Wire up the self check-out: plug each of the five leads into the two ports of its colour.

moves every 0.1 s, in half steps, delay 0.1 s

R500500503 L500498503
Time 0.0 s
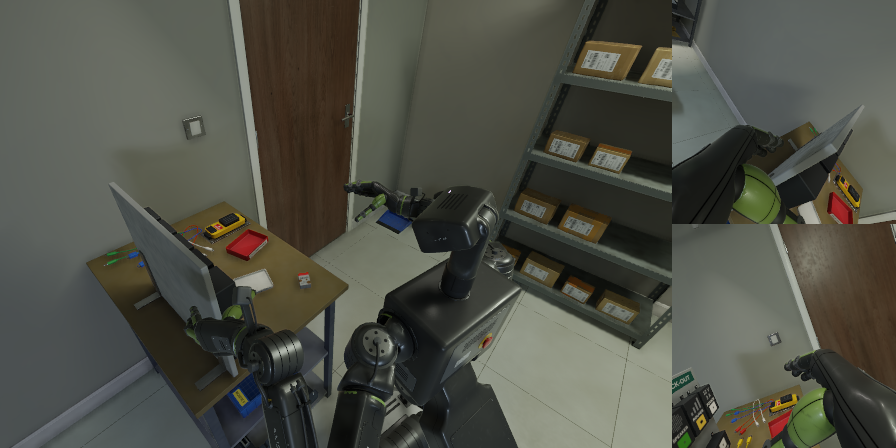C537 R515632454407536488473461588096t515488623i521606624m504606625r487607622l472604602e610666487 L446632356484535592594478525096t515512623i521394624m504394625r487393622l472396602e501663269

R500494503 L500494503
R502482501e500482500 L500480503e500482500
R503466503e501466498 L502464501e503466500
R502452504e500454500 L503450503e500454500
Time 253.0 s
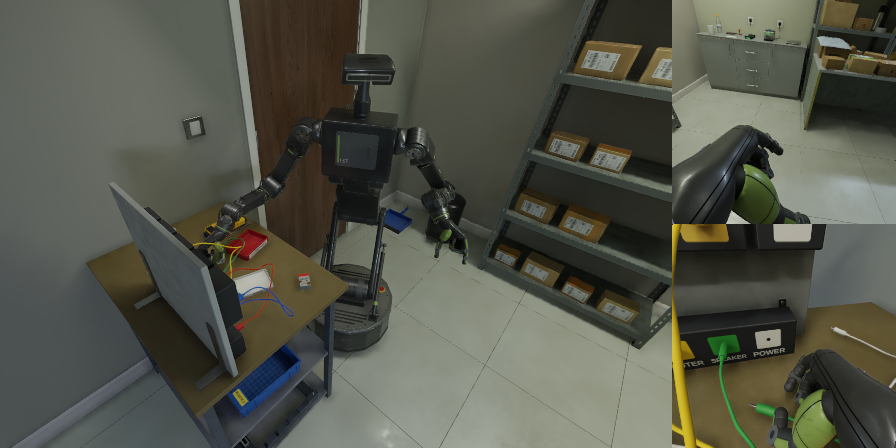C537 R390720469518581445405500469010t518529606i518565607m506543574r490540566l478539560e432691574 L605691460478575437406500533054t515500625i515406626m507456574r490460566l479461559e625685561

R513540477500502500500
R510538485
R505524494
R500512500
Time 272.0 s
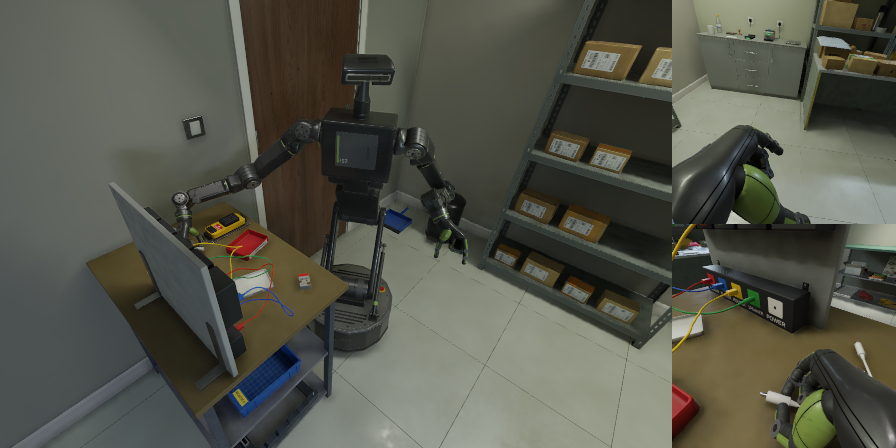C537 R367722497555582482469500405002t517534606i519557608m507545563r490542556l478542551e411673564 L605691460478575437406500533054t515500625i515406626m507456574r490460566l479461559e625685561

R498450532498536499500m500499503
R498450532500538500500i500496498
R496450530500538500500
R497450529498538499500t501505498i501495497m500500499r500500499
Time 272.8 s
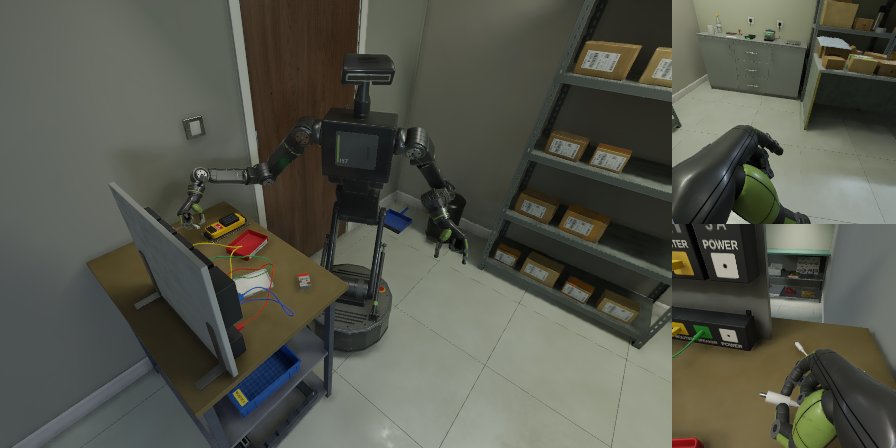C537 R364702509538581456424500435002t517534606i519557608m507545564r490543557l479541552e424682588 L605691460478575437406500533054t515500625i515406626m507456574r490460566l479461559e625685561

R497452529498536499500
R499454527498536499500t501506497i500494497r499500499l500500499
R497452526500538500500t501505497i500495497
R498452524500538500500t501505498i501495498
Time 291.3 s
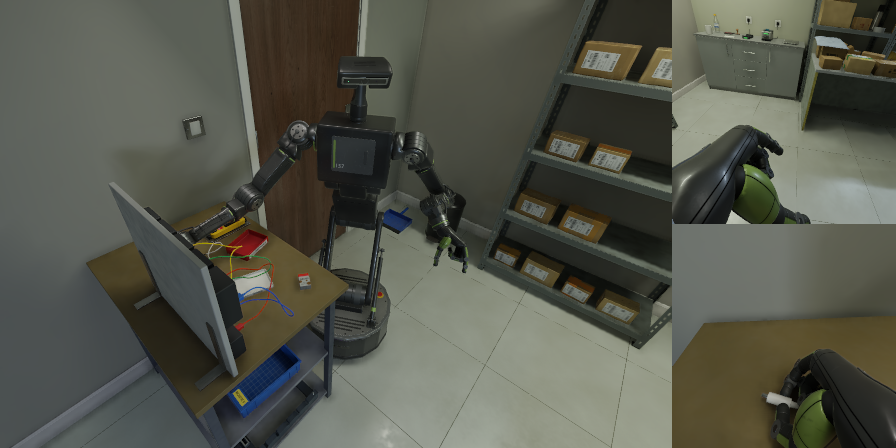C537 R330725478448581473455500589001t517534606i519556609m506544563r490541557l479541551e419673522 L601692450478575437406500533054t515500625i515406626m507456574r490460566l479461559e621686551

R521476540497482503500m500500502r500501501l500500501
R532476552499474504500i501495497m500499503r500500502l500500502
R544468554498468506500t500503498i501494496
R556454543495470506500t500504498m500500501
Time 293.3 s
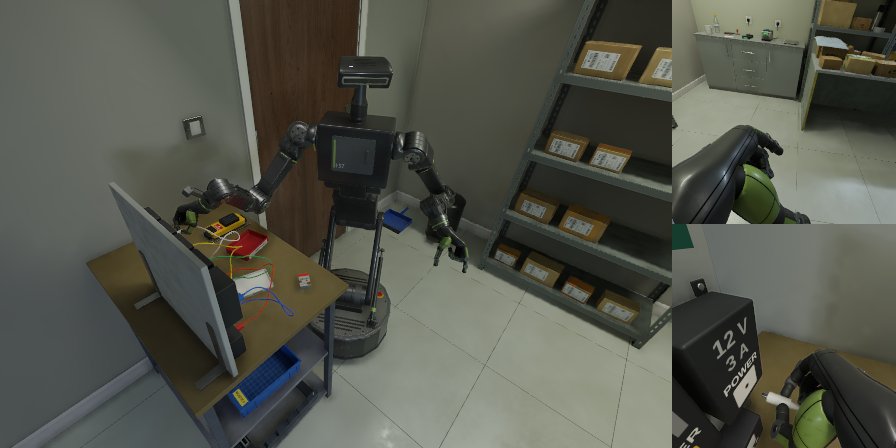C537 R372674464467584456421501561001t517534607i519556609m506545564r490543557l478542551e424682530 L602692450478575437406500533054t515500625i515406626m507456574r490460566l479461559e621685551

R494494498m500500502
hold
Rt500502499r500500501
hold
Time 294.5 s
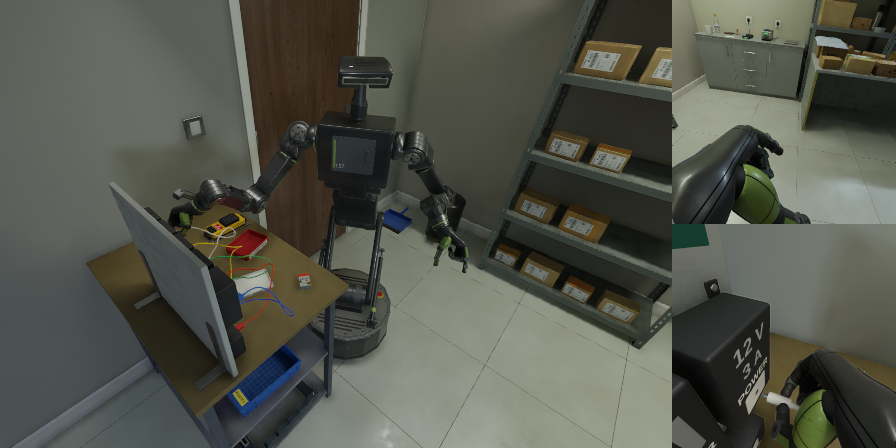C537 R369674462467585459422500563001t517534606i518556609m506544565r490542558l479541553e422678525 L602692450478575437406500533054t515500625i515406626m507456574r490460566l479461559e621685551

R494498492m500501498r500500498
R495498493
R497498495
R497498495t502506497i501492495
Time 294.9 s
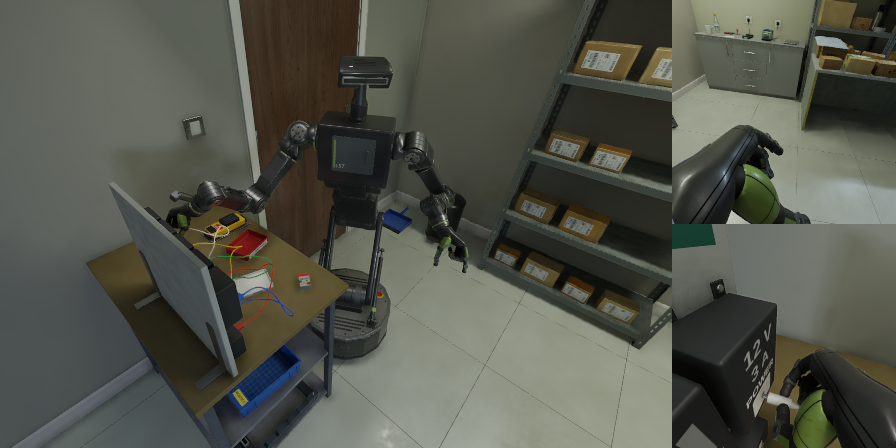C537 R368674460467585459423500564001t517534607i520556609m506545563r490543556l478542551e422677523 L602692450478575437406500533054t515500625i515406626m507456574r490460566l479461559e621685551

Rt502507496i501490494
Rt502509495i501489493
Rt503510495i501488492
Rt503511495i502487492
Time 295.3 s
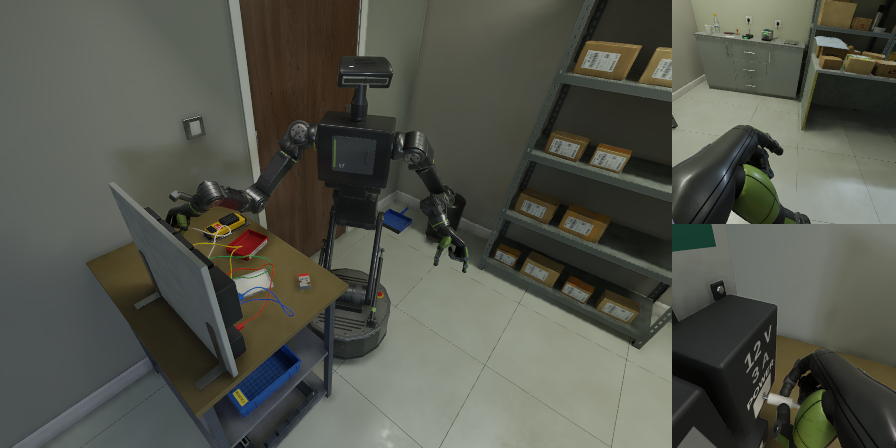C537 R367674460467585459423500564001t516534606i520556609m506545563r490543556l478542551e422677523 L602691450478575437406500533054t515500625i515406626m507456574r490460566l479461559e621685551

Rt503511494i502486491
hold
hold
R502500501
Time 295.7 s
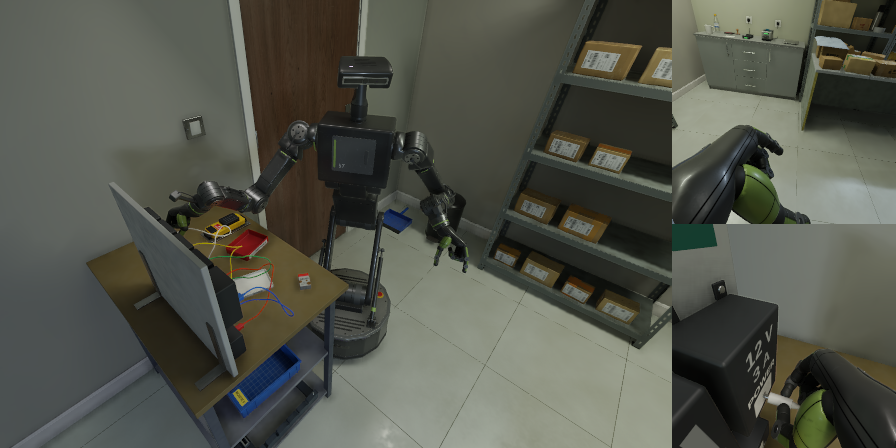C537 R367674460467585459423500564001t516534606i518556609m506545563r490543556l478542551e422677523 L602691450478575437406500533054t515500625i515406626m507456574r490460566l479461559e621685551

R503500505
R505500509500500500500
R507498511t501508496i502490494r499501499
R505496509t501505498i501493496m500500499
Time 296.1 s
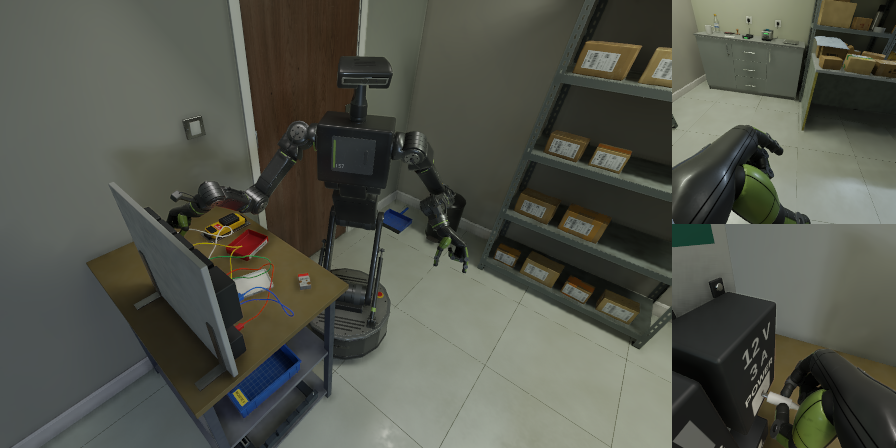C537 R368675461467585459423500564001t517534606i518555609m506545563r490543556l478542551e423678524 L602692450478575437406500533054t515500625i515406626m507456574r490460566l479461559e621685551

hold
hold
hold
hold
hold
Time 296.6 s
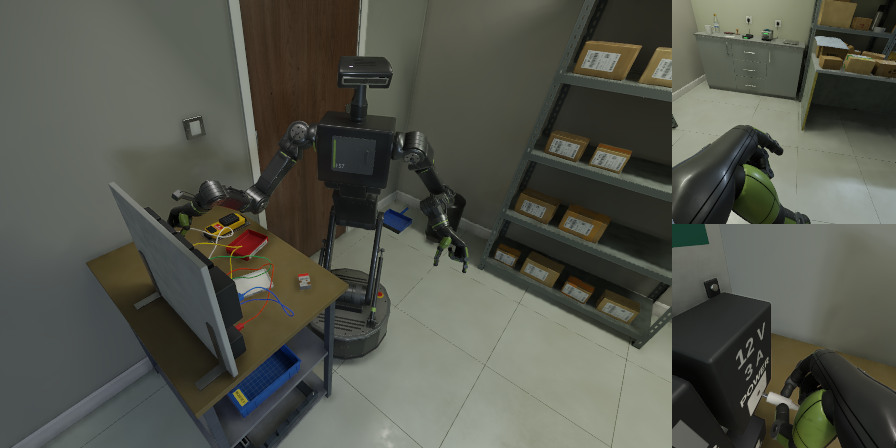C537 R368674461467585459423500564002t517534607i518555609m506545562r489543556l478542551e423678525 L602692450478575437406500533054t515500625i515406626m507456574r490460566l479461559e621685551

hold
R500496503
hold
R500498503
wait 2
R500496500503502497500
R500496497505504494500
R498496493
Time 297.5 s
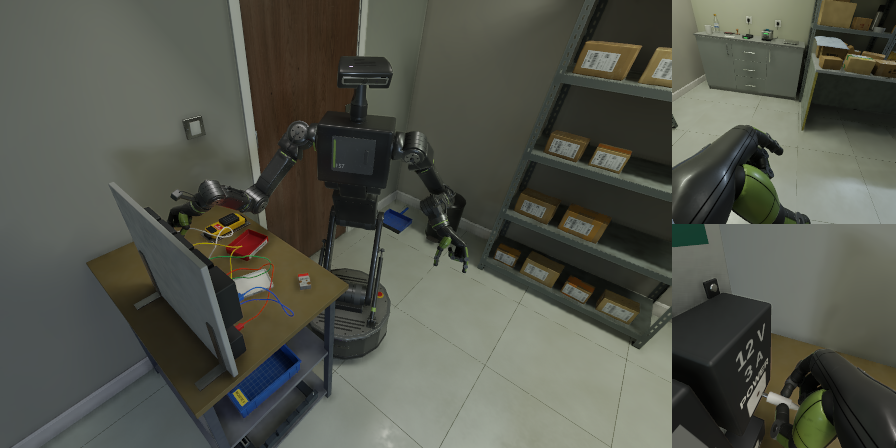C537 R368674461467586460423501564002t517534607i518555609m506545562r489543556l478542551e422678524 L602692450478575437406500533054t515500625i515406626m507456574r490460566l479461559e621685551

R495498493503502497500
R495498493
R497498495
Rt501506497i502492495m500500501
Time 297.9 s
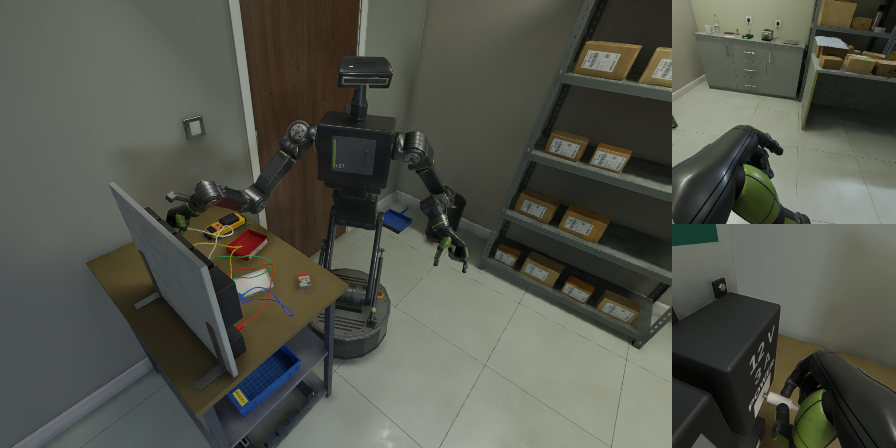C537 R367674460469587462424501566002t517534607i518556609m506545562r489543556l478542551e422676521 L602692450478575437406500533054t515500625i515406626m507456574r490460566l479461559e621685551

Rt501507496
Rt501508496i502490494
Rt502509495i502489493
Rt502510494i502488492
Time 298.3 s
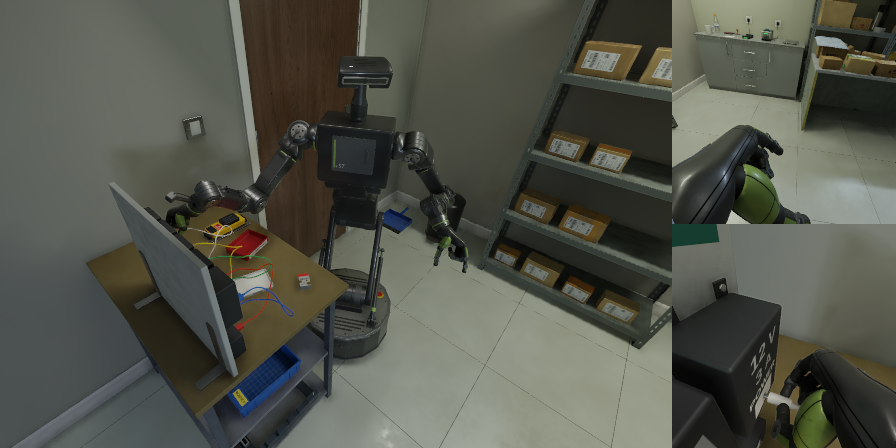C537 R367674460469587462424501566001t517534606i519556609m506545563r489543556l478542551e422676521 L602691450478575437406500533054t515500625i515406626m507456574r490460566l479461559e621685551

Rt502511494i502487492
hold
Rt502511494i501486491
Rt502513493i500485490
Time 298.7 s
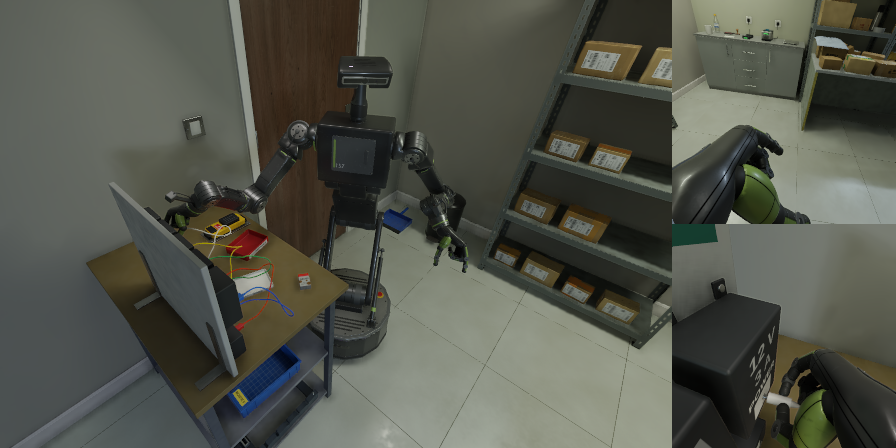C537 R367674460469587462425501566001t517534606i521556609m506545563r489543556l478542551e422676521 L602691450478575437406500533054t515500625i515406626m507456574r490460566l479461559e621685551

Rt503516491i502482487
R500498497
R498498496
R498496493
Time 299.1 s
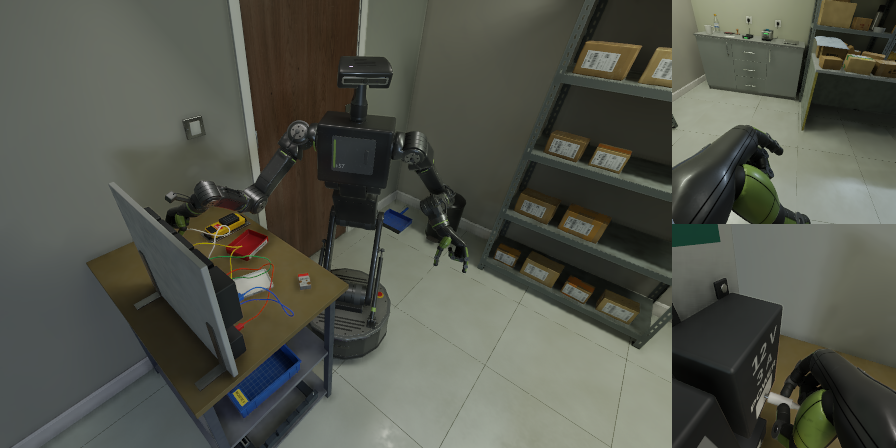C537 R367674460469587462425501566001t516534606i519556609m506545563r489543556l478542551e422675521 L602691450478575437406500533054t515500625i515406626m507456574r490460566l479461559e621685551

R496498492
R495498491
R494498488
R493498487
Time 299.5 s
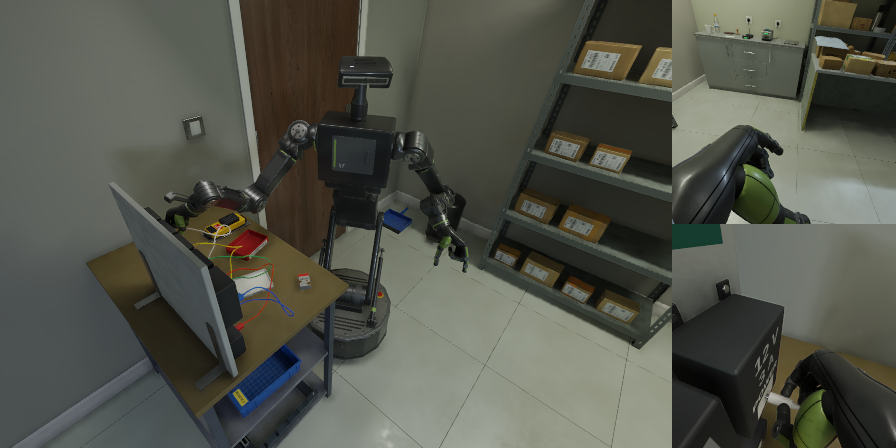C537 R367674459469587462425501566001t516534606i518556609m506545563r489543556l478542551e422675520 L602691450478575437406500533054t515500625i515406626m507456574r490460566l479461559e621685551

R494498488
hold
hold
hold
hold
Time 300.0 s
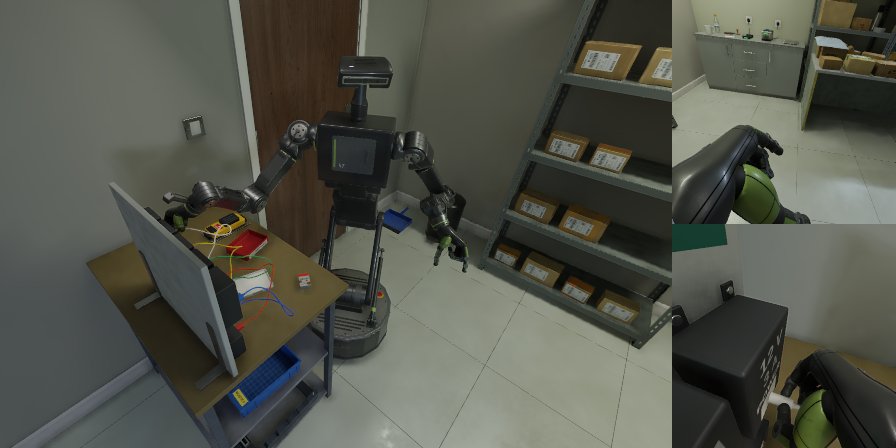C537 R366674458469587463425501566001t516535606i518556609m506545563r489543556l478542551e422674519 L602691450478575437406500533054t515500625i515406626m507456574r490460566l479461559e621685551

hold
hold
hold
R499500492
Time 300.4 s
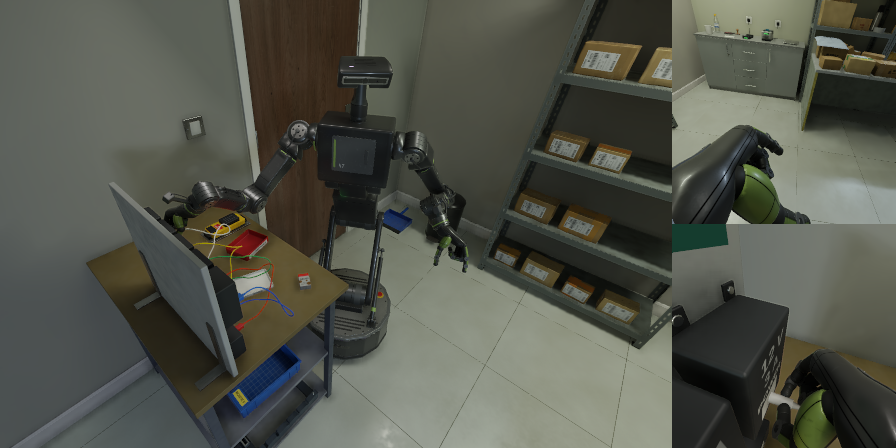C537 R366674458469587463425501566001t516535606i518556609m506545563r489543556l478542551e422674519 L602691450478575437406500533054t515500625i515406626m507456574r490460566l479461559e621685551

R499500489
R497500487
hold
R498498493
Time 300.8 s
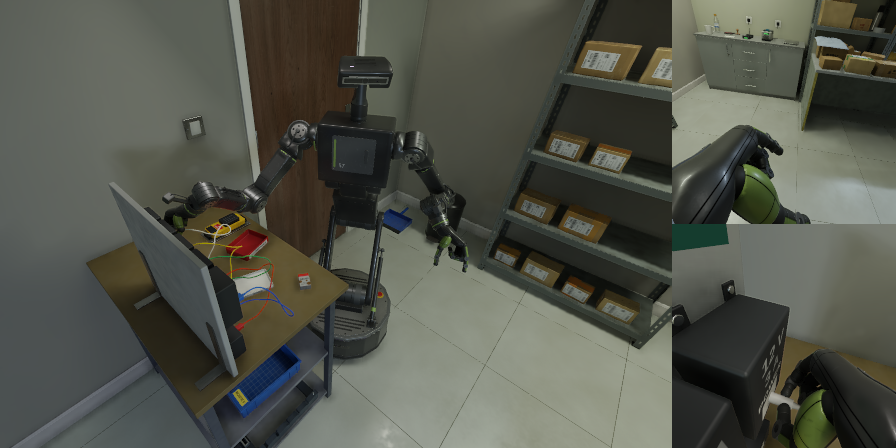C537 R366674458469587463425501566001t516535606i518556609m506545563r489543556l478542551e422674519 L602691450478575437406500533054t515500625i515406626m507456574r490460566l479461559e621685551

R501498498
R502498501
R503498503
hold
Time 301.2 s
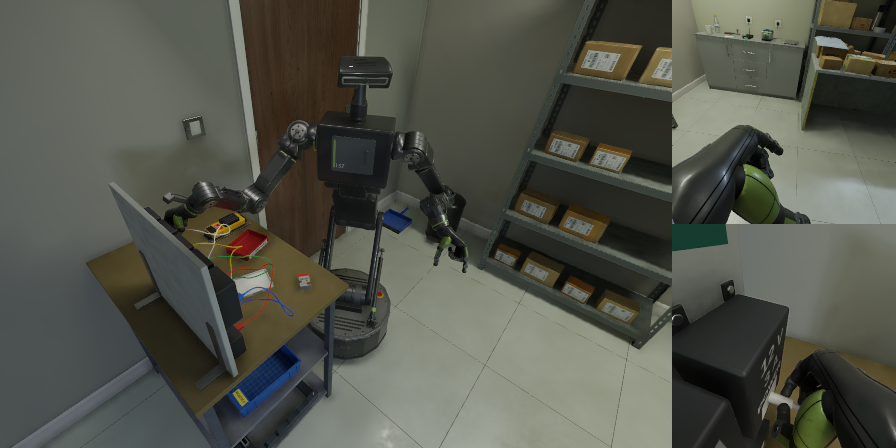C537 R366674458469587462425501566001t516534606i518556609m506545563r489543556l478542551e422675520 L602691450478575437406500533054t515500625i515406626m507456574r490460566l479461559e621685551

R504498501
hold
hold
Rt502509496i502490494
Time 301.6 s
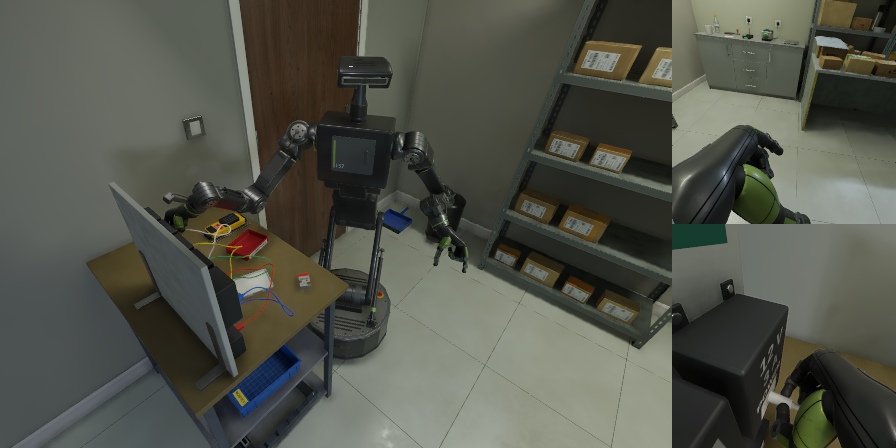C537 R366674458469587462424501566001t517534606i518556609m506545563r489543556l478542551e422675520 L601691450478575437406500533054t515500625i515406626m507456574r490460566l479461559e621685551

Rt499500500i500499500
Rt500498500i500502500
R502498501t500495502i500504500
Rt500493500i499510499m500499503r500499502l500499501
Rt500493500i499510498m500499506r501496504l500500503
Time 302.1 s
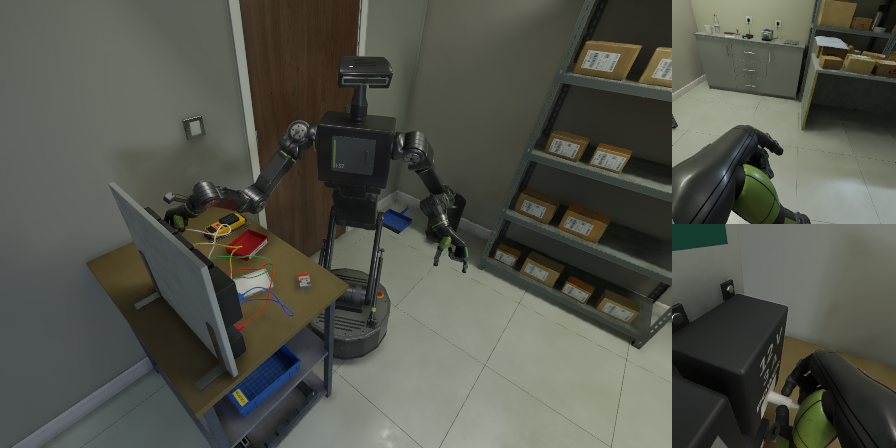C537 R367674458469587462424501565006t517531607i518559609m506545563r489543556l478542551e422675520 L602692450478575437406500533054t515500625i515406626m507456574r490460566l479461559e621685551

Rt500499499i499506499r500499505l500499503
Ri500501499m500500506r500499503l501498506
Ri500498500m500500505r500501505
Rm500499505l500500503
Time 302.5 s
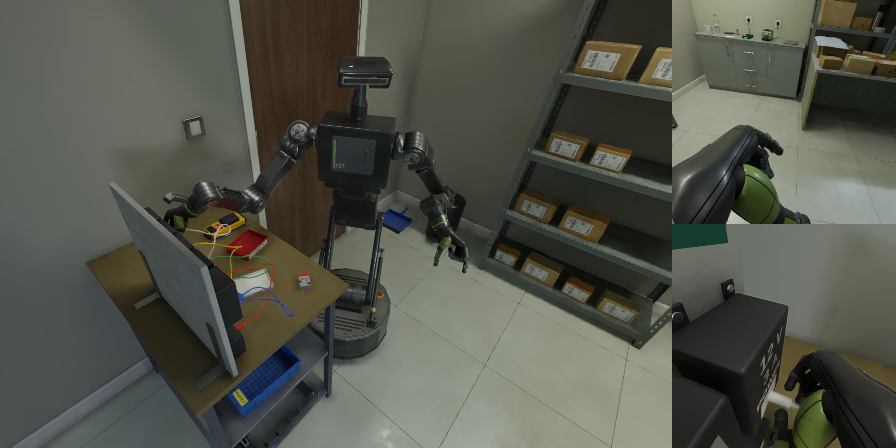C537 R367674458469587462424501565013t517528607i517567608m506544569r490541560l478541555e422675520 L602692450478575437406500533054t515500625i515406626m507456574r490460566l479461559e621685551

Rl500500502
Rr500500502
R502492504499498502500
R506486508496496505500r500499501
R510474516491492508500r500499501
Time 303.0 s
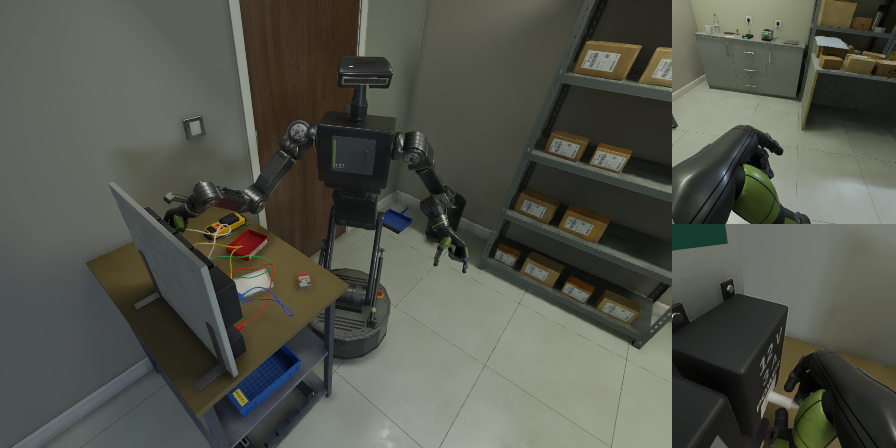C537 R367674458469587462424501565010t517529606i517565608m506543574r490541565l478540559e422675520 L602692450478575437406500533054t515500625i515406626m507456574r490460566l479461559e621685551

R517458524484486513500l501500501e491518539
R517454537483480515500
R511460553481474513500
R505470566484468510500t500490501i499512500
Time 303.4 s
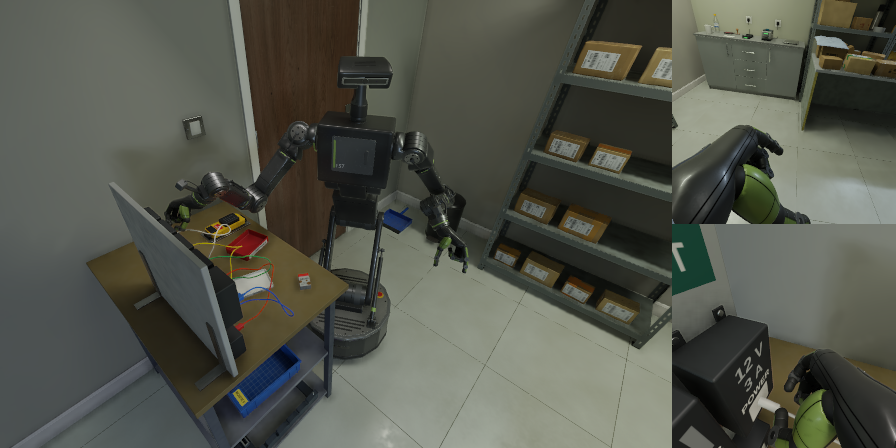C537 R369667463466580451418500557010t517529606i517565608m506543574r490540566l479539560e421679528 L602692450478575437406500533054t515500625i515406626m507456574r490460566l479461559e621686551

R500480572489466507500t499488502i498514501
R496484577491466505500
R495488579490464502500t499493501e507520596
R494488577490464502500e512518593
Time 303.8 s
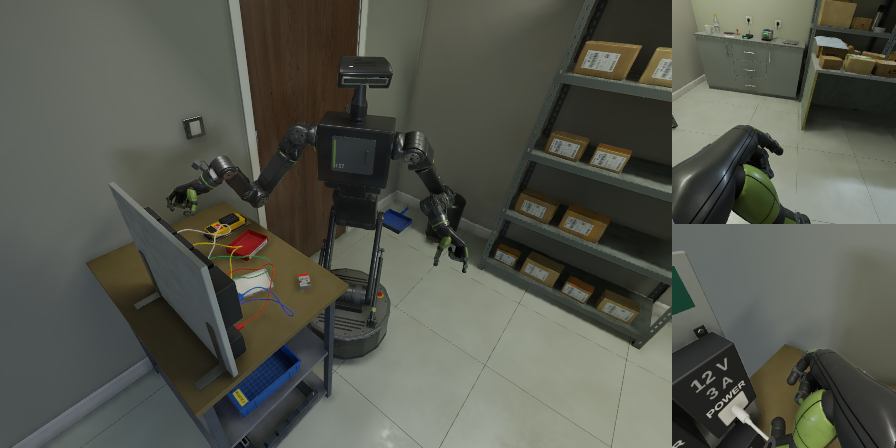C537 R370662477476573436406500535028t516518608i516578609m506543574r490540566l479539560e420685547 L602691450478575437406500533054t515500625i515406626m507456574r490460566l479461559e621686551

R494488577490464502500e521516582
R495488576490466502500e525514567
R494488570489468501500e521510556
R496490556492474501500
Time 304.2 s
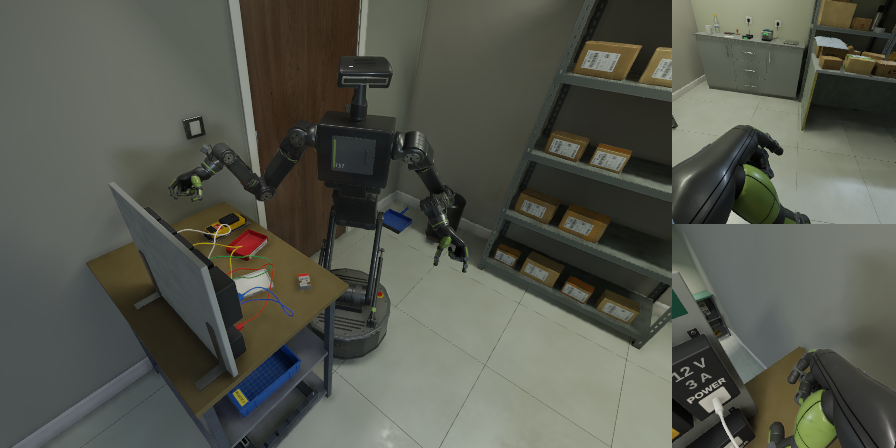C537 R369659493493568427400500509032t516514608i516579609m506543574r490540566l479539560e424688565 L602691450478575437406500533054t515500625i515406626m507456574r490460566l479461559e621685551

R498494537496482499500
R499496520497490500500
hold
hold
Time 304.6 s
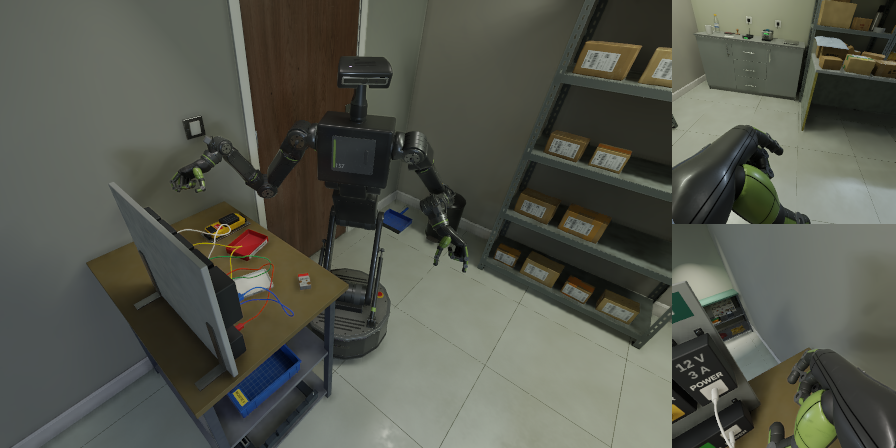C537 R369658502504564423400499495032t516514608i516579609m506543574r490540566l479539560e426689571 L602691450478575437406500533054t515500625i515406626m507456574r490460566l479461559e621686551

hold
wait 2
R503500497
hold
hold
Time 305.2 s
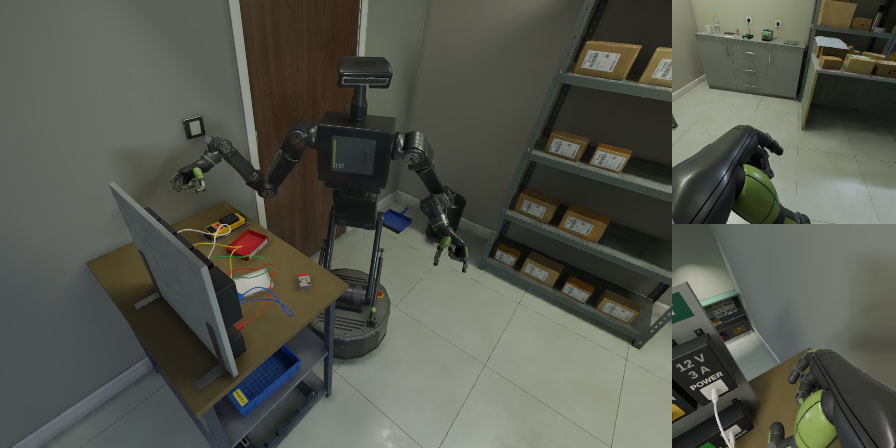C537 R369658502504564423400499495032t516514608i516579609m506543574r490540566l479540560e426689571 L602691450478575437406500533054t515500625i515406626m507456574r490460566l479461559e621686551

hold
hold
hold
hold
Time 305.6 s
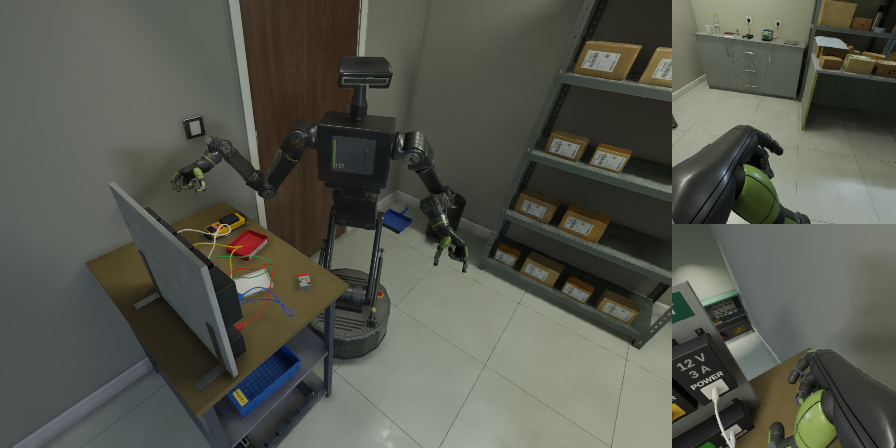C537 R369658502504564423400499495032t516514608i516579609m506543574r490540566l479539560e426689571 L602691450478575437406500533054t515500625i515406626m507456574r490460566l479461559e621686551

hold
hold
hold
hold
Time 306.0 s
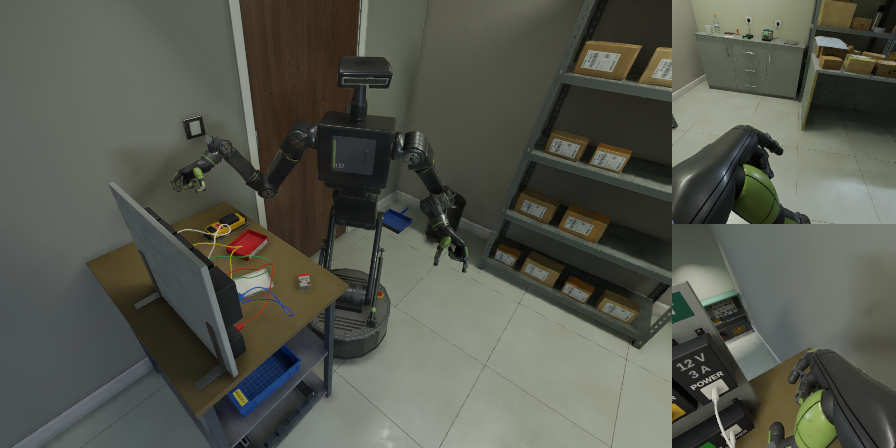C537 R369658502504564423400499495032t516514608i516579609m506543574r490540566l479539560e426689571 L602691450478575437406500533054t515500625i515406626m507456574r490460566l479461559e621686551

done
